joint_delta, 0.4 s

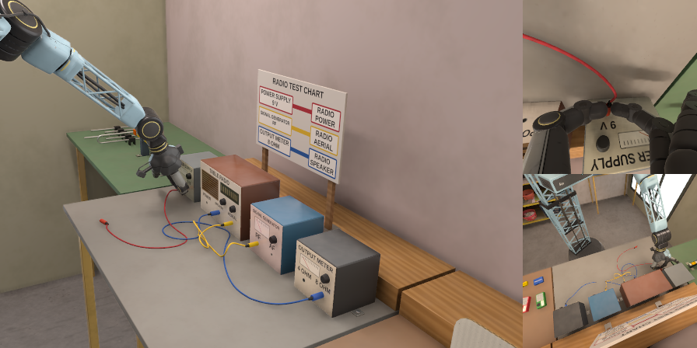R joints -26 87 -40 63 -106 -24 82, 994 62 44, 45 -7 -89, 45 88 15, 4, tips 0 -16 157, 30 124 157, 0 11 162, -30 122 158. Torso joints 745. Camera -293 -934 680, 83 44 -34, 48 -88 3

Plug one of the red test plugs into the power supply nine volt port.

R503503498494499498502496t500506496i500504496m500488493r500502499
